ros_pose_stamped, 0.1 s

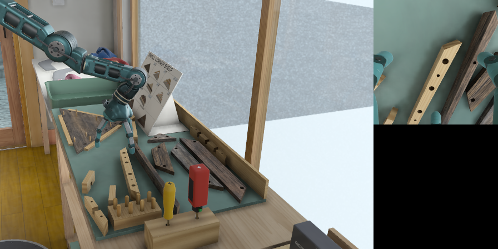R 550 -56 106, 5 0 -100, 100 8 5, 137, tips 0 -78 154, 66 38 154, -66 38 154. Base. Camera 665 -1344 725, 8 92 -39, 100 -7 4
pose: {position: {x: 0.5496, y: -0.0558, z: 0.1062}, orientation: {x: 0.676, y: 0.736, z: 0.016, w: 0.018}}
gripper: {position: 0.1374}
thumb: {thumb_x: 0.0000, thumb_y: -0.0783, thumb_z: 0.1540}
index: {index_x: 0.0662, index_y: 0.0382, index_z: 0.1544}
middle: {middle_x: -0.0661, middle_y: 0.0382, middle_z: 0.1544}
base: {forward: 0.0000, left: 0.0000, turn_left: 0.000}

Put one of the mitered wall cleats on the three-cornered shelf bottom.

pose: {position: {x: 0.5609, y: -0.0651, z: 0.1022}, orientation: {x: 0.595, y: 0.802, z: 0.039, w: 0.042}}
gripper: {position: 0.1366}
thumb: {thumb_x: 0.0000, thumb_y: -0.0733, thumb_z: 0.1520}
index: {index_x: 0.0662, index_y: 0.0382, index_z: 0.1524}
middle: {middle_x: -0.0662, middle_y: 0.0382, middle_z: 0.1524}
